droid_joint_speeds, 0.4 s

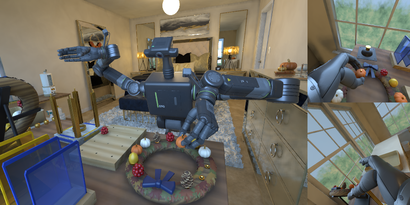R joints 41 114 31 136 60 -92 151, 431 -382 396, 98 2 -18, 5 -99 15, 96, tips 15 -12 123, 21 106 124, 4 106 125, -13 107 122, -28 104 102. L joints 124 59 -88 123 60 -70 116, 587 177 126, 35 -54 -77, -84 -54 0, 26, tips 14 -24 124, 23 -66 125, 6 -66 126, -10 -43 56, -22 -42 51. Torso joints 94. Base. Camera 992 247 357, -89 -36 -27, -36 93 -4

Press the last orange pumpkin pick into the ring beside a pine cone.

[-0.01, 0.00, -0.01, 0.00, -0.01, 0.00, 0.00, 0.00, 0.000, 0.000, 0.000, 0.000, 0.000, 0.000, 0.000, 0.000, 0.000, 0.000, 0.000, 0.000, 0.000, 0.000, 0.000, -0.18, 0.20, -0.08, -0.17, -0.13, 0.27, -0.16, 0.89, 0.000, -0.003, 0.000, 0.001, 0.004, 0.000, 0.000, 0.006, 0.000, 0.000, 0.000, 0.000, 0.000, 0.000, 0.000, 0.002, 0.000, 0.000, 0.000]
